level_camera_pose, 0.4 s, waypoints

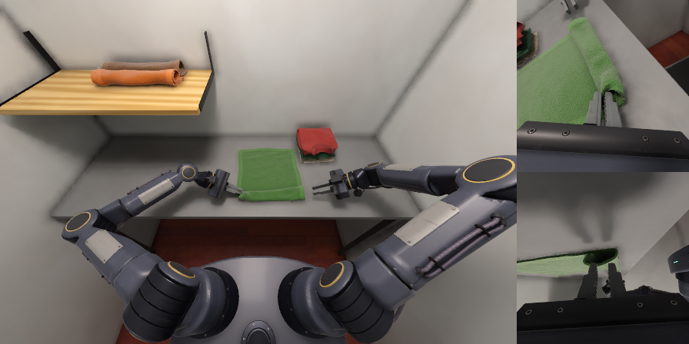R 240 618 385, -81 58 7, -9 -1 -100, 16. L -83 637 392, 81 58 0, -33 47 -82, 4. Base. Head 0 52. Camera 1468, 0 79 61, 100 0 0
R560654346419558507491499400016 L479659348581558500467547418004 B500500500 E500500

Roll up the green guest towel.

R560654347419558505538559429016 L479659348581558500467547418000 E501499
